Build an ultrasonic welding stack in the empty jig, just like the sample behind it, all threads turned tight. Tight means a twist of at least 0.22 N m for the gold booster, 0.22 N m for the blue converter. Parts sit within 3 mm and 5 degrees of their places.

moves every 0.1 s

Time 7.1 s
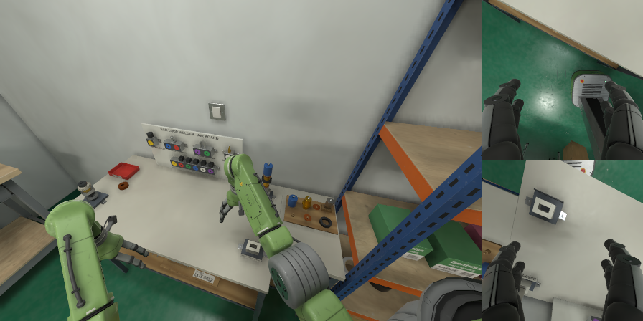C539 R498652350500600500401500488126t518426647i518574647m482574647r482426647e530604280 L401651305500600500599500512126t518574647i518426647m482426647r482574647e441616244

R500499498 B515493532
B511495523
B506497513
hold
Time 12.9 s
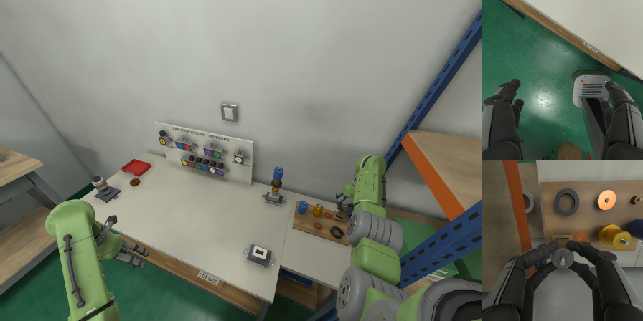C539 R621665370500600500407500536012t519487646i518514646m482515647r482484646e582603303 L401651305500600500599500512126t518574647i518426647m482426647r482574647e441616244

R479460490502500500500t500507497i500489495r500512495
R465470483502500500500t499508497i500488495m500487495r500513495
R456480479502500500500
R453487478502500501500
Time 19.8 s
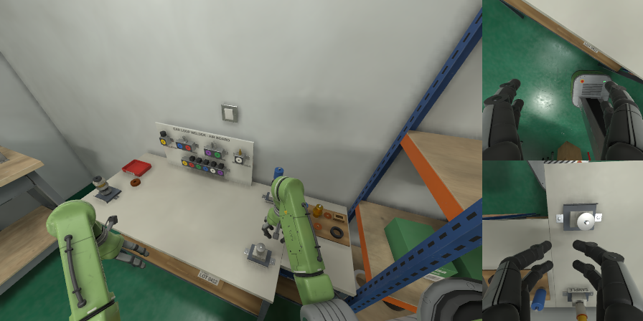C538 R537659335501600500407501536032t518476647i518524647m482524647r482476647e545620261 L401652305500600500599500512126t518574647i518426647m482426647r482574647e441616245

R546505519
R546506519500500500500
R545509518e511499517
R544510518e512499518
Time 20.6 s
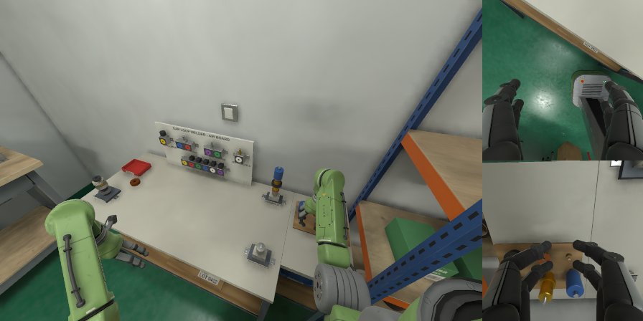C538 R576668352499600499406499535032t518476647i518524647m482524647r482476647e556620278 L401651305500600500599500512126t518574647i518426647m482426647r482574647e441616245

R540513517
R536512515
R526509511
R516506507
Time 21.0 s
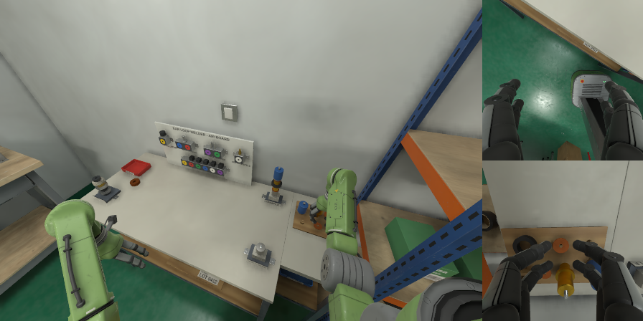C538 R590673358499600500406499535032t518476647i518524647m482524647r482476647e563619286 L401651305500600500599500512126t518574647i518426647m482426647r482574647e441616245

R506503503
hold
R499499499
hold
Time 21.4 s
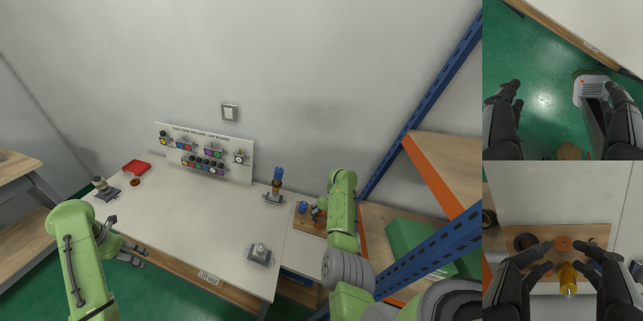C538 R591673359500600500406500535032t518476647i518524647m482524647r482476647e564619287 L401651305500600500599500512126t518574647i518426647m482426647r482574647e441616245

hold
hold
hold
R499499499
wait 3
R500506499
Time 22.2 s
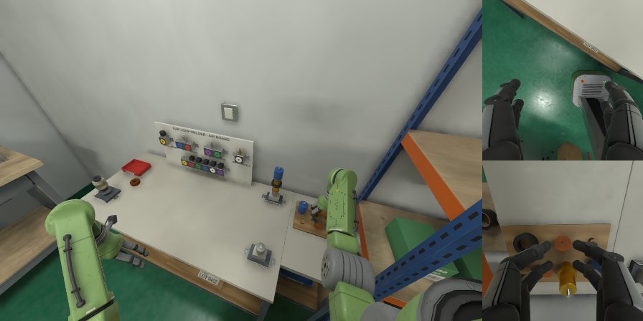C538 R591673359500600500406500535032t518476647i518524647m482524647r482476647e564619287 L401651305500600500599500512126t518574647i518426647m482426647r482574647e441616245

R500513500
R500518500
R500520499500499500500
R500518499
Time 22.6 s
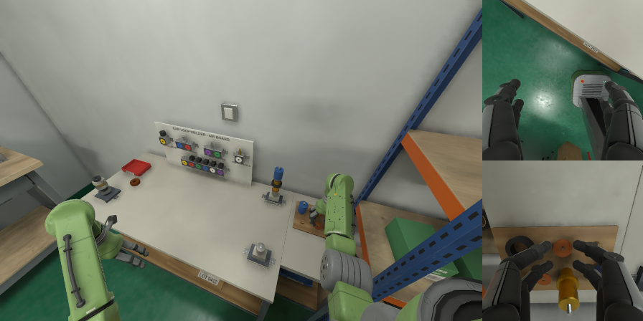C538 R591681359500600500406500535032t518476647i518524647m482524647r482476647e564622287 L401651305500600500599500512126t518574647i518426647m482426647r482574647e441616245

R500513499t500503500i500497500m500497500r500503500
R499508499t500506500i500494500m500495500r500505500
R500504499m500495500r500505500
Rt500506500i500494500m500495500r500505500
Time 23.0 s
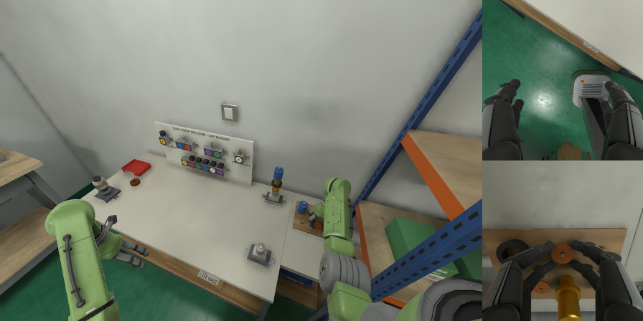C538 R591685359500600500406500534023t518481647i518520647m482521647r482480647e564624287 L401651305500600500599500512126t518574647i518426647m482426647r482574647e441616245

Rt500506500i500494500m500495500r500505500
Rt500506500i500494500m500495500r500505500
Rt500506500i500494500m500495500r500505500
Rt500500499i500499500m500499500r500506500
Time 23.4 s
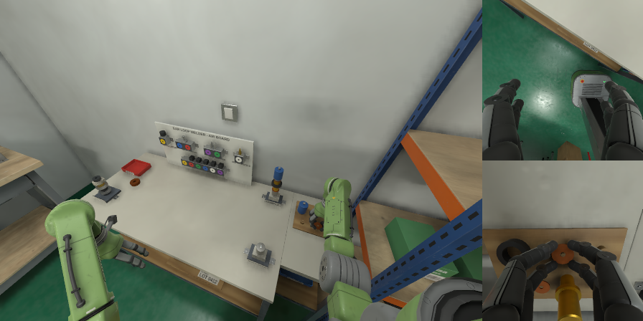C538 R591685359500600500406500534014t518486647i518515648m482516647r482484647e564624287 L401651305500600500599500512126t518574647i518426647m482426647r482574647e441616245

Rt500504498i500494497m500495498r500505498
R499499499t500505497i500491496m500493497r500507497
R499493499500498500500t500505499i500493497m500494498r500504498
R498486498500494500500m500497499
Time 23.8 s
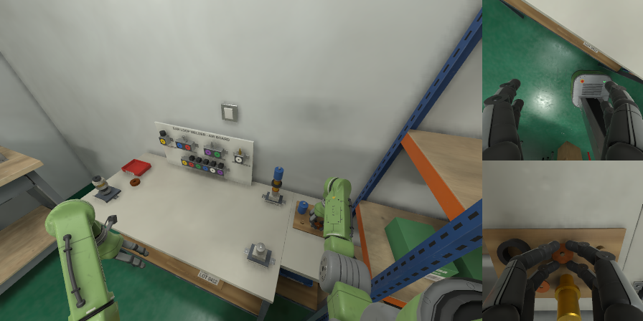C538 R591684359500600500406500533007t519489646i518512646m482513646r482487646e564624286 L401651305500600500599500512126t518574647i518426647m482426647r482574647e441616245

R487477493500491500500i500496499
R473471487500488500500t500502499
R462474482500487500500
R455479479500487500500m500497499r500504498
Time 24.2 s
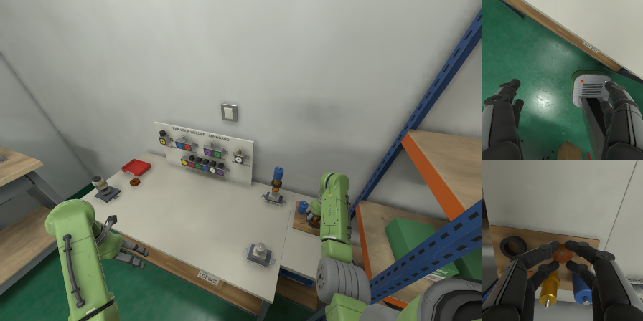C538 R581674354500600501402500517007t519489646i518512646m482513646r482486646e559622280 L401651305500600500599500512126t518574647i518426647m482426647r482574647e441616245

R452484478499487500500t500503499i500495498m500496499r500505498
R452487478499487501500
R452489479499487501500
R451491478499487500500
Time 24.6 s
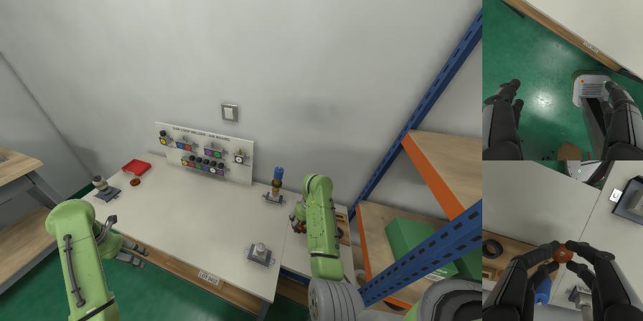C538 R560667345500600501400500498007t519489646i518512646m482513646r482486646e551622270 L401651305500600500599500512126t518574647i518426647m482426647r482574647e441616245

R450492477499487501500
R450493477499487501500
R451493477500487501500
R452494478500487501500
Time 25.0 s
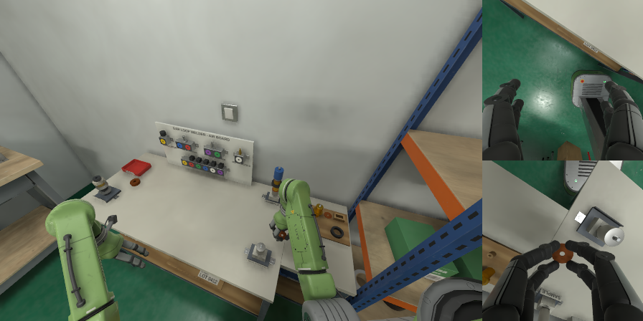C538 R539664336500600501402500478007t519489646i518512646m482513646r482486646e546622261 L401651305500600500599500512126t518574647i518426647m482426647r482574647e441616245

R454495479499487501500
R458496481499487501500
R469498485499490501500
R482498491500493500500
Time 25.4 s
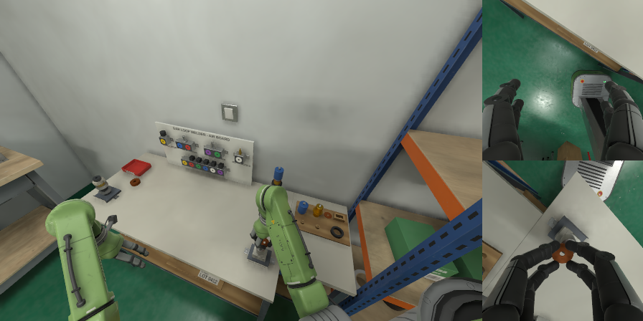C538 R521663328500600500408500461007t519489646i518512646m482513646r482486646e544621257 L401651305500600500599500512126t518574647i518426647m482426647r482574647e441616245

R492499495t500502499m500497499
Ri500496498r500504498
hold
R501499499500500501500
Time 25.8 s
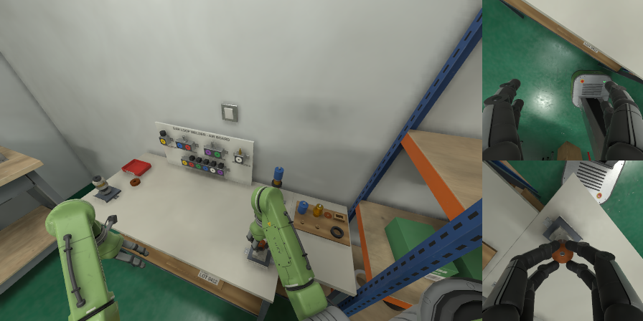C538 R519663327500600500409500458007t519489646i518512646m482513646r482486646e543621257 L401651305500600500599500512126t518574647i518426647m482426647r482574647e441616245

hold
R500500499
R501503500
R501507500
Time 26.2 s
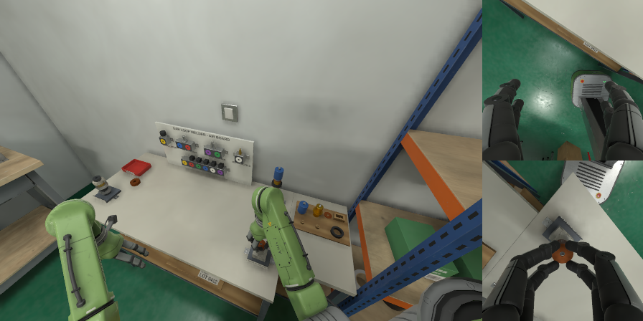C538 R519663327500600500409500458007t519489646i518512646m482513646r482486646e543621257 L401651305500600500599500512126t518574647i518426647m482426647r482574647e441616245

R501508499
R500508499
R500508499
R501507499t499501500m500498499r500504499
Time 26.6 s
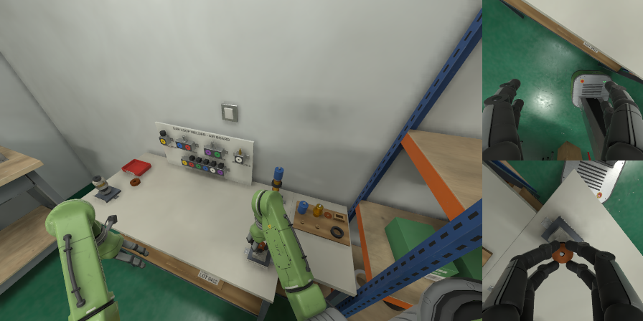C538 R519667327500600500409500458007t519489646i518512646m482513646r482486646e544624256 L401651305500600500599500512126t518574647i518426647m482426647r482574647e441616245

R501504499t499498500i500500499m500501500r500501500
R500502499t499493500i500506500m500505500r500496500
Rt500490501i500510501m500509501r500492500
Rt500490501i500510501m500509501r500492500
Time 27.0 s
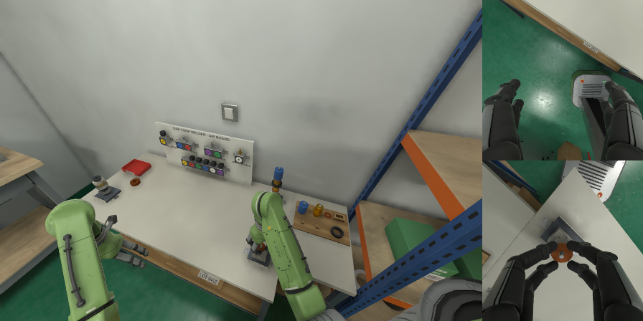C538 R519668327500600500409500458017t518483646i518516646m482516646r482483646e544625256 L401651305500600500599500512126t518574647i518426647m482426647r482574647e441616245

Ri500506501m500506501
Rt500498500
R501500499m500501500
hold
R502500499
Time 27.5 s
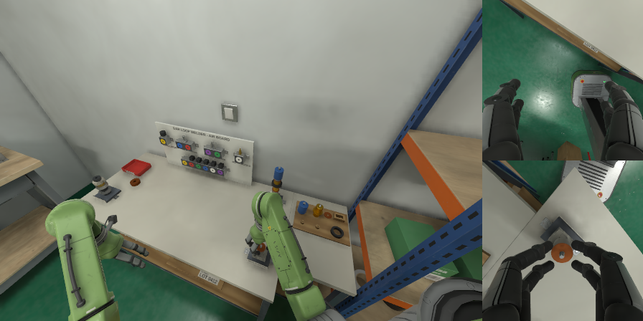C538 R519668327500600500409500458028t518478647i518522647m482522647r482478646e544625256 L401651305500600500599500512126t518574647i518426647m482426647r482574647e441616245

hold
hold
R501499499
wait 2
R503494500500495500500t500498500i500502500m500502500r500498500
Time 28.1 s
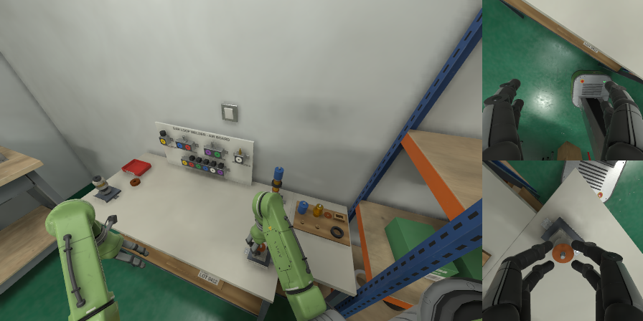C538 R520668327500600500410500457028t518478647i518522647m482522646r482478646e544625256 L401651305500600500599500512126t518574647i518426647m482426647r482574647e441616245

R507488503500490500500
R519485511500484500500
R531485518500479500500e502489515
R538488523500478500500e503492519
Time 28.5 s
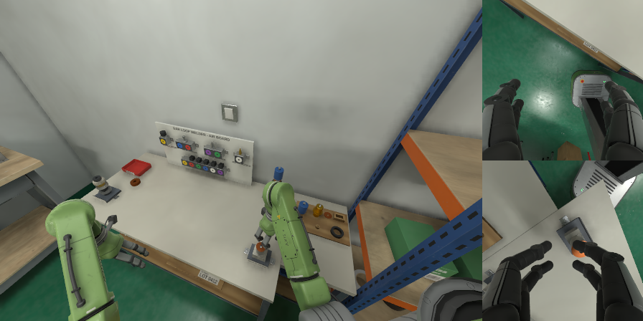C538 R530662333499600500424499435032t518476647i518524647m482524647r482476646e544620260 L401651305500600500599500512126t518574647i518426647m482426647r482574647e441616245

R542492526500477499500e505494522
R543495527500477499500e507495523
R543497527501477500500e509493524
R543498527501477500500e511490524
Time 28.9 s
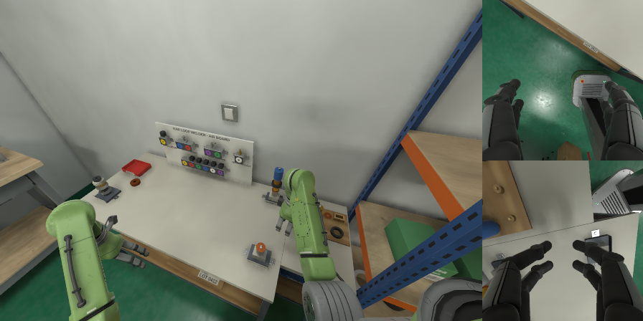C538 R548661345499600499450499413032t518476647i518524647m482524647r482476646e547618269 L401652305500600500599500512126t518574647i518426647m482426647r482574647e441617245

R543499526501477499500
R544500526501477499500
R543501527501477500500
R543501527501477500500
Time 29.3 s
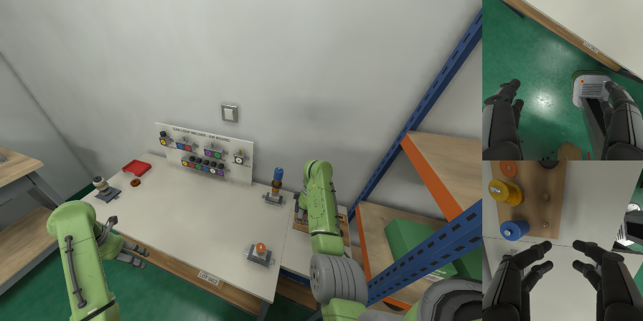C538 R567662357499600499483499401032t518476647i518524647m482524647r482476646e554613281 L401652305500600500599500512126t518574647i518426647m482426647r482574647e441617245

R543502527501477499500
R543503527501477499500
R542503527501477499500
R540503525502478499500
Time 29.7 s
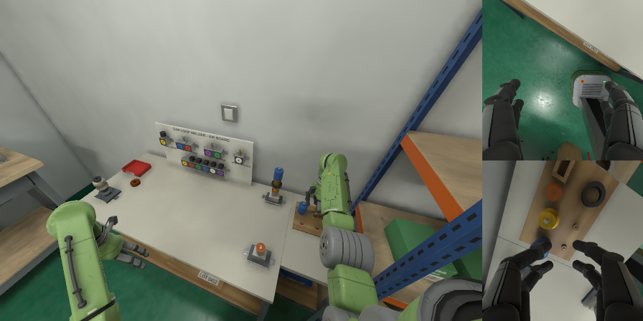C538 R586663369500600498518498402032t518476647i518524647m482524647r482476646e562607295 L401652305500600500599500512126t518574647i518426647m482426647r482574647e441617245

R536502522502479500500
R526502516501483500500
R515501510501488499500e509499512
R506500504502494499500
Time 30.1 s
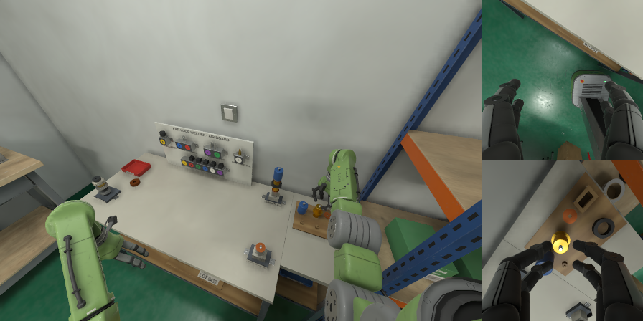C538 R596663375500600499539499408032t518476647i518524647m482524647r482476646e569602303 L401651305500600500599500512126t518574647i518426647m482426647r482574647e441616244

hold
hold
hold
hold
hold
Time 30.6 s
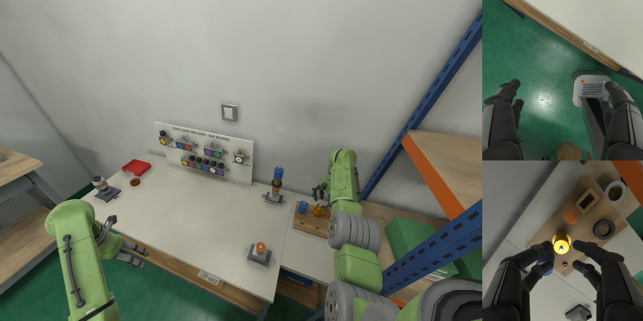C538 R596663376500600500540500408032t518476647i518524647m482524647r482476646e569603303 L401651305500600500599500512126t518574647i518426647m482426647r482574647e441616245

R499499500
R498499500
hold
hold
hold
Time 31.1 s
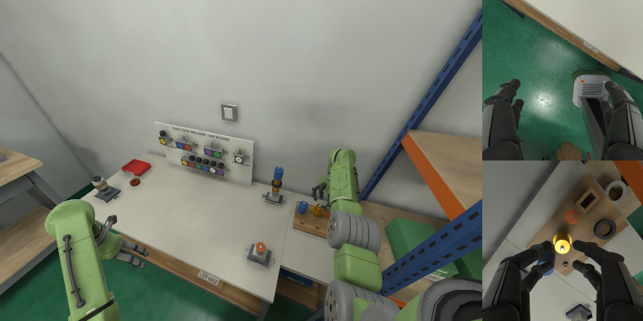C538 R595663376500600500540500408032t518476647i518524647m482524647r482476646e569603303 L401651305500600500599500512126t518574647i518426647m482426647r482574647e441616245

R500505499
R500512499
R500519499
R499522499t500503500i500497500m500497500r500503500
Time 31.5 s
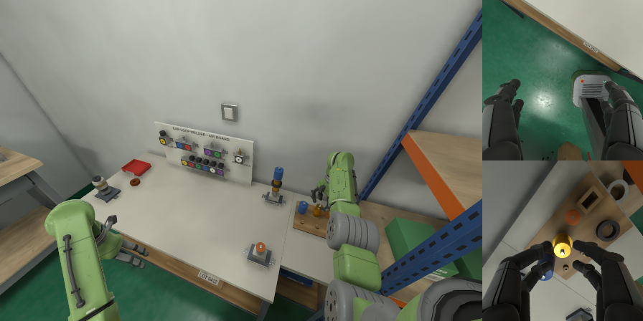C538 R596668376500600500539500408032t518476647i518524647m482524647r482476646e569605303 L401651305500600500599500512126t518574647i518426647m482426647r482574647e441616245

R500519499t500505500i500495500m500495500r500505500
R500514499500500500500t500505500i500495500
Rt500505500i500495500m500495500r500505500
R499501499t500505500i500495500m500495500r500505500
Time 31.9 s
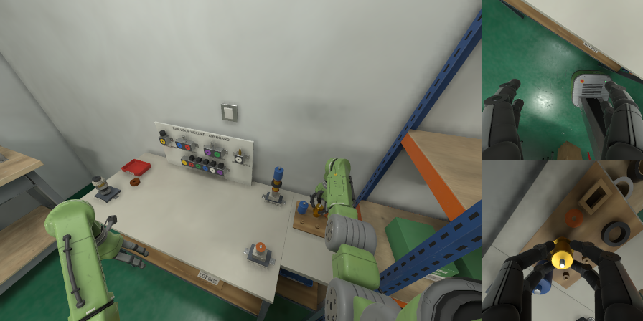C538 R596675376500600499539499408022t518481647i518519647m482519647r482481646e569608303 L401651305500600500599500512126t518574647i518426647m482426647r482574647e441616245

Rt500505500i500495500m500495500r500505500
Rt500505500i500495500m500495500r500505500
Rt500501500i500494500m500495500r500505500
Rt500501499i500498499m500498499r500502499
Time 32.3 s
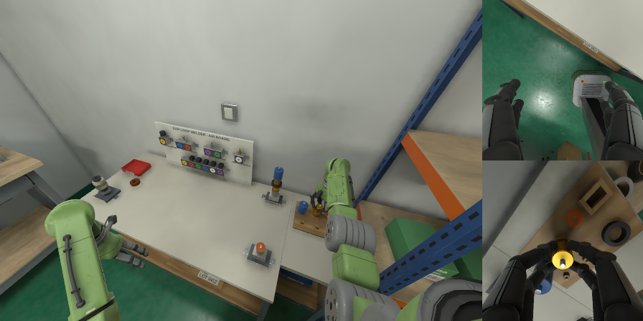C538 R595675376500600500539500408013t518486647i518515647m482515647r482485647e569608303 L401651305500600500599500512126t518574647i518426647m482426647r482574647e441616245

Rt500506498i500492497m500492497r500507497
Rt500511496i500487494m500486494r500513494
R500496499t500509496i500489495m500489495r500512495e500497501 L500497499e500496500
R500489499t500507497m500489496e500491501 L500491499e500489500
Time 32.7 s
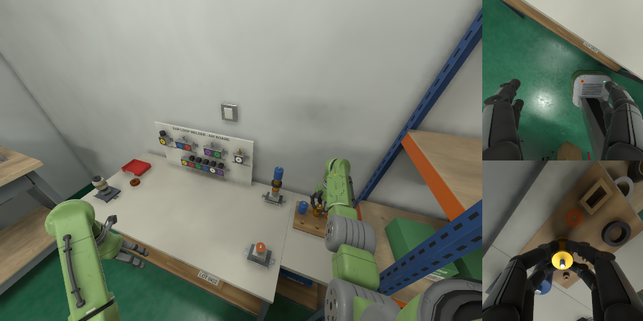C538 R595675376500600499539499408009t519488646i518512646m482514646r482486646e569608303 L401651305500600500599500512126t518574647i518426647m482426647r482574647e441616244

R500482499i500490496e500483501 L499484498e500484501
R499480498e500481501 L499482498e499483501
R499484498i500489495m500489495e500485501 L499486498e499486501
R499491499t499508497i500488495m500487495r500513495e500492501 L500493499
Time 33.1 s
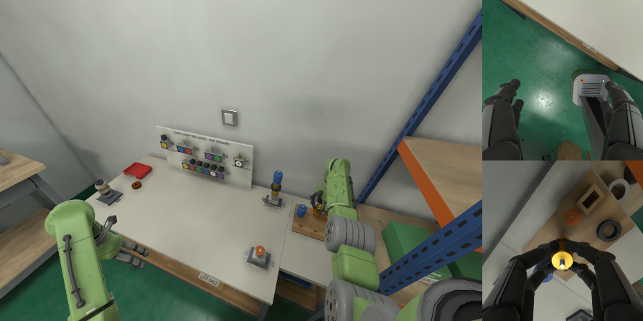C538 R595675376500600500539500408008t519488646i518512646m482514646r482486646e569608303 L401651305500600500599500512126t518574647i518426647m482426647r482574647e441616244

R500497499t499509496i500486494m500485494r500515494
Ri500485494r500516494
hold
Rm500485494
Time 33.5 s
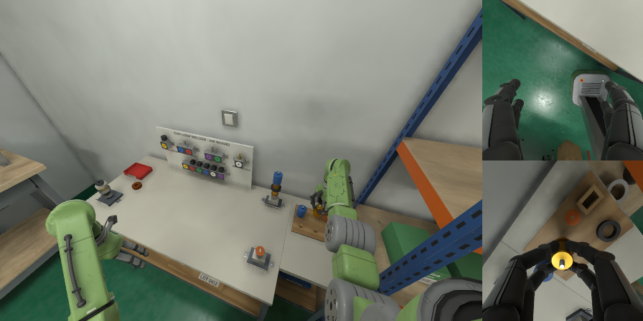C538 R596675376500600500539500408007t519488646i518511646m482513646r482486646e569608303 L401651305500600500599500512126t518574647i518426647m482426647r482574647e441616244

R498497498500499500500
R495493496500494500500 L499500498
R490489493500489500500
R480485486500483500500
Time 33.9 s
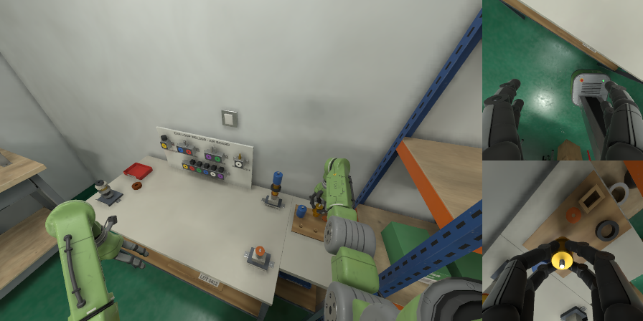C538 R593673375500600500547500412007t519488646i518511646m482513646r482486646e568608302 L401652305500600500599500512126t518574647i518426647m482426647r482574647e441616244

R469483479500477500500
R461484474500475500500
R458485472500474500500
R457487471499474500500
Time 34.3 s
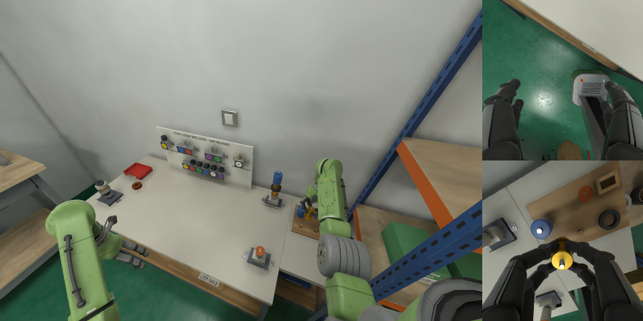C538 R578667365501600501576500434007t519488646i518511646m482513646r482486646e559610289 L401652305500600500599500512126t518574647i518426647m482426647r482574647e441616244

R457489472499474500500
R457490472499475501500
R457491472499475501500e484505474
R458491472499474500500e486512476
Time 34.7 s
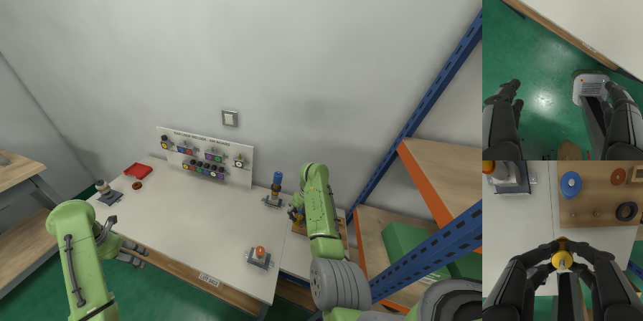C538 R560662353501600501595500468007t519488646i518511646m482513646r482486646e551611276 L401651305500600500599500512126t518574647i518426647m482426647r482574647e441616245

R457492471499474500500e487513478 Le499500501
R457492471499475501500e489511479
R457493472499475501500e490510481 Le500500501
R457494472499474500500e491505481
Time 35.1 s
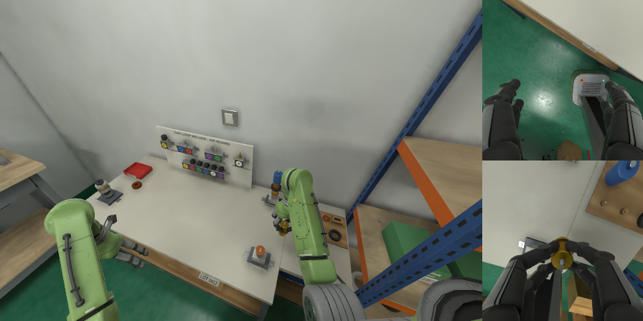C538 R541658341501600501600499506007t519488646i518511646m482513646r482486646e546616266 L401651305500600500599500512126t518574647i518426647m482426647r482574647e441615245

R457495472499474500500e492502482
R459497472499475501500e494503484
R464498475499476501500e496501487
R474500482499481501500
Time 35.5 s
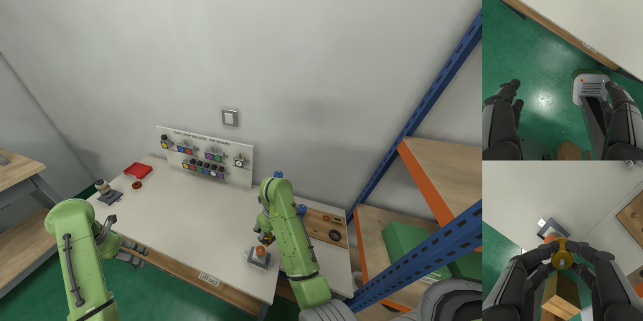C538 R524657330501600501590499543007t519488646i518511646m482513646r482486646e544617259 L401651305500600500599500512126t518574647i518426647m482426647r482574647e441615245

R484502489499487500500
R493501494
R499500498500498501500
R500499499
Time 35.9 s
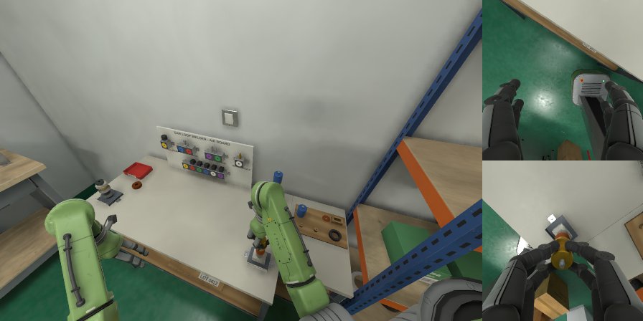C538 R519658327501600500585499553007t519488646i518511646m482513646r482486646e543617257 L401651305500600500599500512126t518574647i518426647m482426647r482574647e441615245

hold
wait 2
R501499499
R502499498
hold
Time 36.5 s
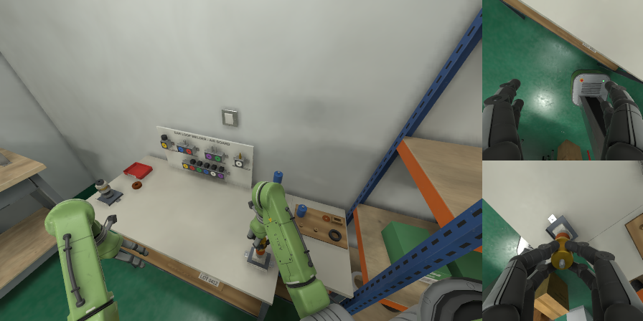C538 R519658327500600500585500553007t519488646i518511646m482513646r482486646e543617257 L401651305500600500599500512126t518574647i518426647m482426647r482574647e441615245

hold
hold
R501502499
R501506499
R501507499
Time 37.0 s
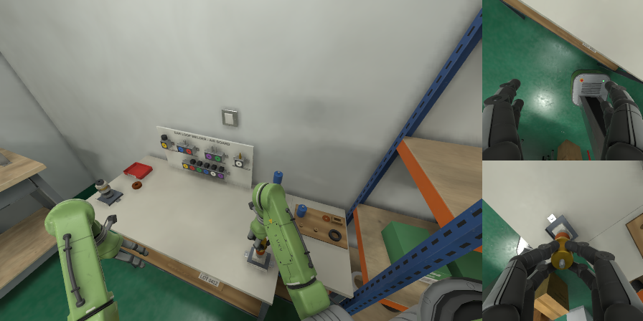C538 R520659327500600500585500553007t519488646i518511646m482513646r482486646e544618257 L401651305500600500599500512126t518574647i518426647m482426647r482574647e441615245

R500506499
R500504499
R501503499500504500500
R501502499500523500500
